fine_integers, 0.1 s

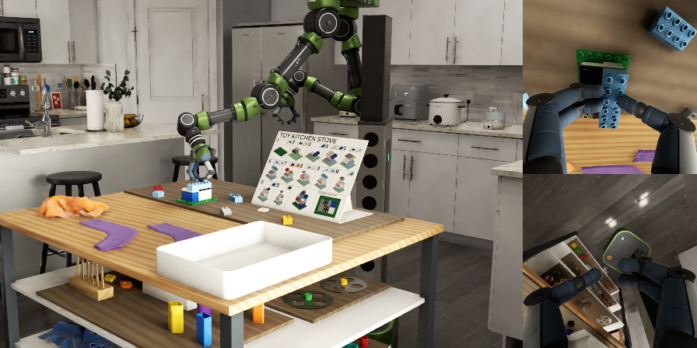R 347 -174 1107, 0 0 -100, -79 -62 0, 21, tips 0 -19 129, 12 18 131, -12 18 131. L 447 623 952, -4 2 -100, -91 40 5, 17, tips 0 18 128, 12 -16 129, -12 -16 129. Base. Camera -530 2791 1410, 32 -93 -18, -95 -32 0
34729,-17394,110692,28216,-13746,-48,2075,0,-1939,12933,1151,1849,13082,-1151,1843,13072,44670,62304,95171,17015,-26137,-651,1655,0,1785,12781,1151,-1572,12909,-1152,-1588,12945,0,0,0

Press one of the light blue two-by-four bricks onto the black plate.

34657,-17445,110722,28238,-13755,-59,2051,0,-1901,12886,1152,1841,13041,-1151,1806,13070,44679,62268,96498,17013,-26157,-631,1688,0,1769,12762,1151,-1625,12905,-1152,-1643,12942,9,-9,2
